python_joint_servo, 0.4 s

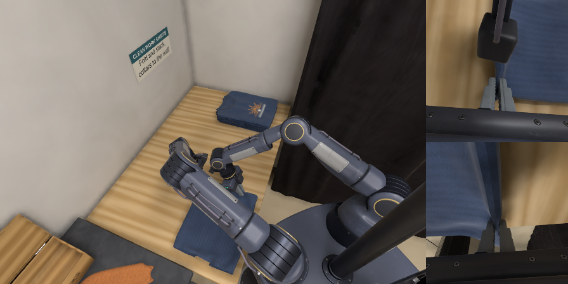R joints -32 84 18 59 -32 85 16, 390 120 62, -33 -33 -88, 71 -70 0, 7. L joints 23 63 16 65 -17 75 -136, 515 243 62, -35 -36 -87, -71 70 0, 5. Torso joints 580. Base. Camera -65 397 980, 64 -22 -74, -37 -93 -5
right.servo_j([-0.552, 1.467, 0.318, 1.029, -0.567, 1.480, 0.281])
right.gripper.move(0.007)
left.servo_j([0.393, 1.097, 0.272, 1.134, -0.295, 1.306, -2.380])
left.gripper.move(0.005)
torso.move(0.580)
base.move(0.000, 0.000, 0.000)

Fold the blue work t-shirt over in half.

right.servo_j([-0.565, 1.393, 0.333, 1.048, -0.544, 1.537, 0.286])
right.gripper.move(0.001)
left.servo_j([0.379, 1.018, 0.280, 1.158, -0.273, 1.362, -2.367])
left.gripper.move(0.000)
